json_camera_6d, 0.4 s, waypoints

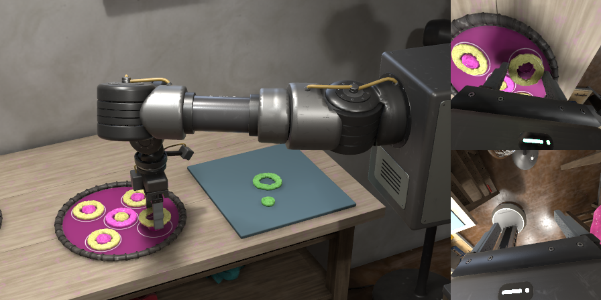R 711 -268 1771, 0 86 51, 96 -15 25, 110. L -158 141 1651, 0 86 51, 29 49 -82, 71. Camera 1010, -1 -86 -51
{"right": {"position": [0.711, -0.268, 1.771], "rotation": [-0.290, -0.490, 0.822, 0.957, -0.153, 0.246], "gripper": 0.110}, "left": {"position": [-0.158, 0.141, 1.651], "rotation": [0.957, -0.154, 0.248, 0.291, 0.490, -0.821], "gripper": 0.071}}

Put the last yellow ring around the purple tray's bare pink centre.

{"right": {"position": [0.711, -0.268, 1.770], "rotation": [-0.289, -0.490, 0.822, 0.957, -0.152, 0.245], "gripper": 0.110}, "left": {"position": [-0.159, 0.153, 1.658], "rotation": [0.956, -0.155, 0.248, 0.292, 0.490, -0.821], "gripper": 0.071}}
